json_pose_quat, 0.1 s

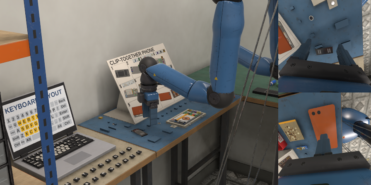R 333 -264 60, 0 0 -100, -100 1 0, 0. L 402 220 57, 0 -1 -100, -84 54 0, 77. Base. Camera -528 1428 706, 60 -73 -33, -78 -62 -3
{"right": {"position": [0.333, -0.264, 0.060], "rotation": [0.001, 0.705, -0.709, -0.001], "gripper": 0.000}, "left": {"position": [0.402, 0.220, 0.057], "rotation": [0.003, 0.479, -0.878, 0.002], "gripper": 0.077}, "base": [0.000, 0.000, 0.000]}

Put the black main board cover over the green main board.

{"right": {"position": [0.332, -0.264, 0.060]}, "left": {"position": [0.421, 0.259, 0.046], "rotation": [0.000, 0.583, -0.813, 0.000]}}
